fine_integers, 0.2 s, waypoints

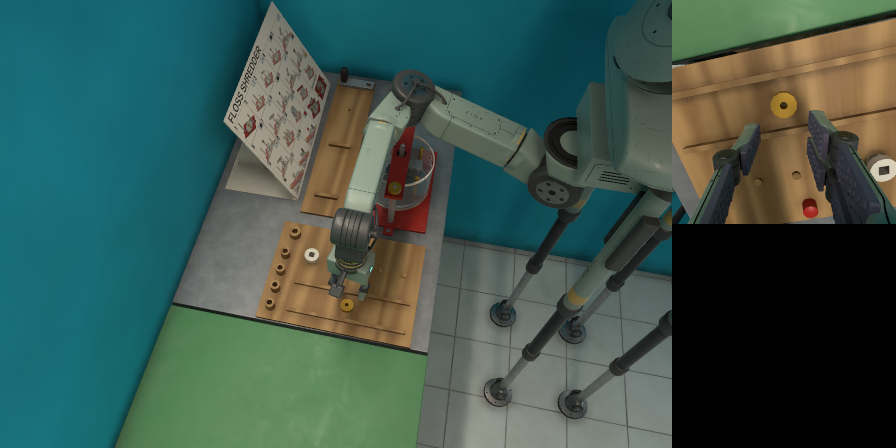R 623 284 875, 0 -1 -100, 98 -21 0, 44. Base. Camera 534 832 2009, 11 -52 -84, -98 -21 0
62299,28364,87454,24368,19764,-71,4352,0,0,0

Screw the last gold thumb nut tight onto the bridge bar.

62700,29887,86566,23612,20692,22,4352,2,62,-2
